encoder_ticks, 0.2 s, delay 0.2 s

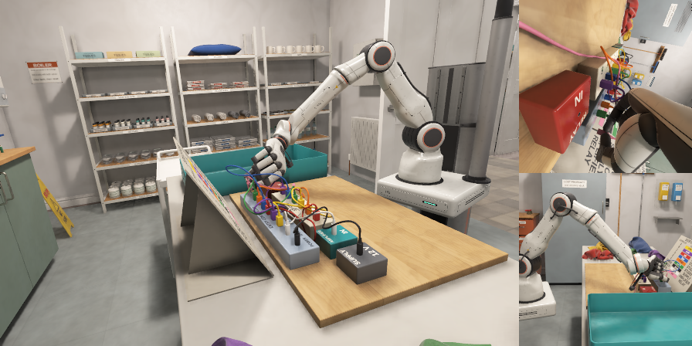R joints 33 28 104 76 65 141, 753 -201 94, 88 -18 -44, 21 98 2, 0, tips 23 55 155, 26 80 157, 9 64 88, -15 61 79, -32 59 72. Torso joints 390. Base. Camera 1194 536 388, -53 -80 -29, -82 57 -6
2420,2366,3232,2915,2787,3656,0,23,55,155,26,80,157,9,64,88,-15,61,79,-32,59,72,390,0,0,2048

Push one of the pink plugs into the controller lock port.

2416,2364,3231,2911,2770,3660,0,25,66,150,28,69,151,9,65,88,-15,61,79,-31,59,72,390,0,0,2048
